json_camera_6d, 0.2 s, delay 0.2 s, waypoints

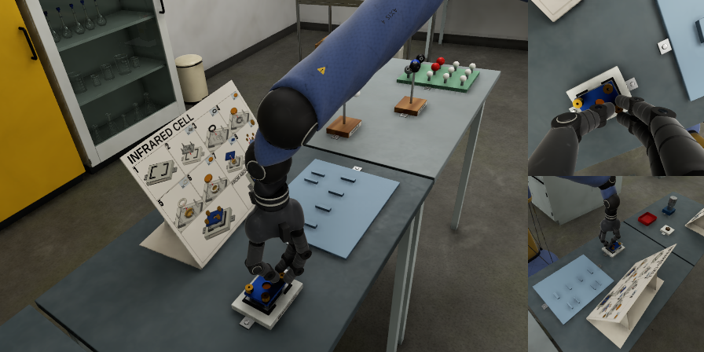R 31 189 830, 9 82 56, 90 -31 30, 0, tips 0 -13 177, 15 8 178, -15 11 178. Camera 684, -10 -82 -57
{"arm": {"position": [0.031, 0.189, 0.830], "rotation": [-0.419, -0.483, 0.769, 0.904, -0.305, 0.300], "gripper": 0.000, "thumb": [0.000, -0.013, 0.177], "index": [0.015, 0.008, 0.178], "middle": [-0.015, 0.011, 0.178]}}

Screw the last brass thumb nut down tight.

{"arm": {"position": [0.030, 0.186, 0.834], "rotation": [0.412, -0.554, 0.724, 0.906, 0.165, -0.390], "gripper": 0.000, "thumb": [0.000, -0.009, 0.176], "index": [0.015, 0.006, 0.177], "middle": [-0.015, 0.007, 0.176]}}
